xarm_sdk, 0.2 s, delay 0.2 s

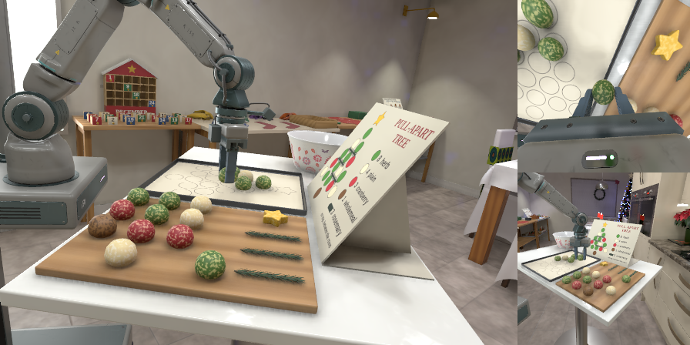R 509 -182 77, 0 -1 -100, 18 -98 1, 40. Base. Camera 412 -912 303, 22 93 -28, 97 -20 10
arm.set_servo_cartesian([508.9, -182.5, 77.4, 179.6, 0.1, 10.4])
arm.set_gripper_position(311)
base.move(0.0, 0.0, 0.0)

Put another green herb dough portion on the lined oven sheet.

arm.set_servo_cartesian([526.3, -79.9, 77.0, 179.8, 0.4, 8.4])
arm.set_gripper_position(307)
base.move(0.1, 0.0, 0.0)
